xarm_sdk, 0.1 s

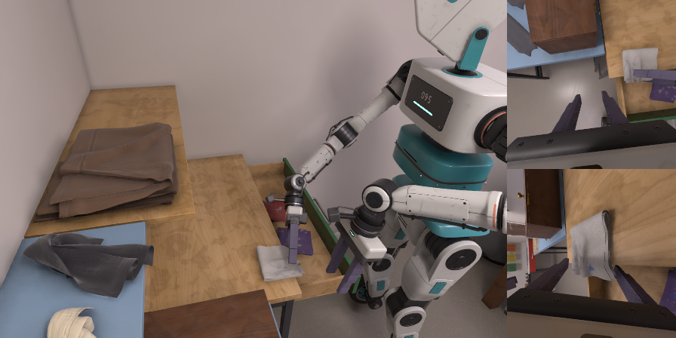R 520 135 756, 15 77 -62, -12 -60 -79, 110. L 457 328 909, 20 3 -98, 14 -99 0, 50. Base. Camera 736 825 1575, -10 -83 -55, -99 10 3
right.set_servo_cartesian([520.2, 134.9, 755.7, -128.0, 0.2, -11.4])
right.set_gripper_position(730)
left.set_servo_cartesian([457.1, 327.8, 908.9, 179.9, -11.8, 8.2])
left.set_gripper_position(334)
base.move(0.0, 0.0, 0.0)

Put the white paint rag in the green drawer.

right.set_servo_cartesian([520.9, 136.9, 758.1, -128.0, -0.1, -11.7])
right.set_gripper_position(690)
base.move(0.1, 0.0, 0.0)
